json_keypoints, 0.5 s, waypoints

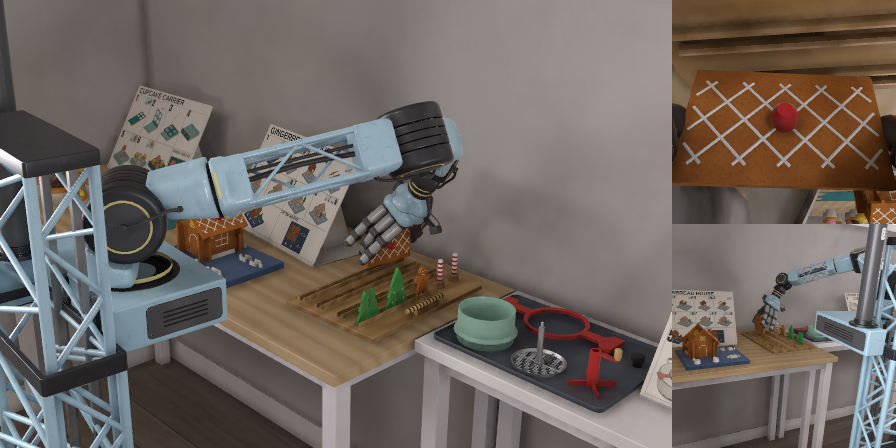R 827 201 98, -3 50 -86, -100 -1 3, 134, tips 0 -80 177, 30 105 172, 0 78 179, -30 105 172. Camera -540 -1314 908, 58 73 -35, 79 -62 1
{"arm": {"points": [830.6, 140.6, 201.2, 903.7, 201.8, 95.2, 749.5, 200.1, 100.0], "thumb": [0.0, -80.1, 176.6], "index": [30.3, 104.9, 171.6], "middle": [0.0, 77.5, 178.9], "ring": [-30.3, 104.6, 171.7]}}

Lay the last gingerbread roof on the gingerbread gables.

{"arm": {"points": [783.2, 201.4, 224.7, 857.4, 227.7, 110.4, 727.0, 275.9, 122.0], "thumb": [0.0, -65.0, 179.8], "index": [30.3, 97.1, 175.7], "middle": [0.0, 51.6, 181.8], "ring": [-30.3, 95.2, 176.3]}}
